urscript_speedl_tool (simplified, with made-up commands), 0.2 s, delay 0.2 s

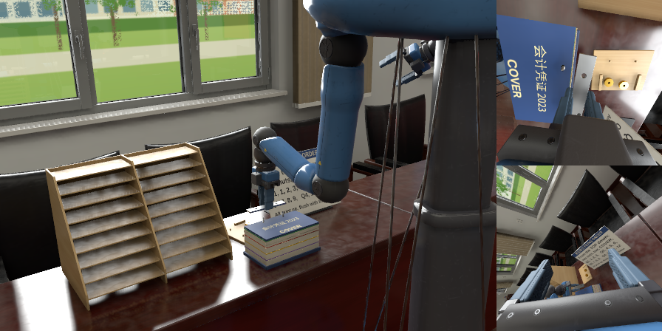R 494 218 1732, -74 51 44, 66 69 29, 94. L 39 604 1502, -1 100 0, -52 -1 86, 23. Base. Camera 1509, -1 30 95, 100 3 0

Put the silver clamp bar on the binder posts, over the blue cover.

right: speedl(in_tool([0.000, 0.000, 0.000, 0.00, 0.00, 0.00]), a=5)
right: rq_move(0)
left: speedl(in_tool([0.000, -0.020, 0.003, 0.00, 0.00, 0.00]), a=5)
left: rq_move(254)
set_base([0.000, 0.000, 0.00])
